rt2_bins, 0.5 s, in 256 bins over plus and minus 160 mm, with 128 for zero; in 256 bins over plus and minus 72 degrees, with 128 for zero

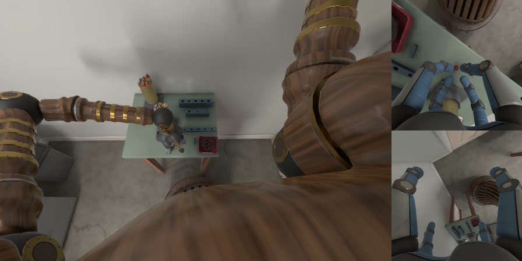R 108 -751 427, 0 0 -100, 0 100 0, 195, tips 0 -110 179, 109 0 179, 0 109 179, -109 0 179. L 409 -15 43, 0 0 -100, -86 51 0, 29, tips 0 25 179, 24 0 179, 0 -24 179, -25 0 179. Base. Camera 93 -26 825, 40 -16 -90, -37 -93 0

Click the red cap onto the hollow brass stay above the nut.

0 128 128 128 128 128 128 0 128 128 128 128 128 128 128 128 128 128 128 128 128 128 110 128 128 128 216 128 128 128 128 128 128 128 128 128 128 128 128 128 128 128
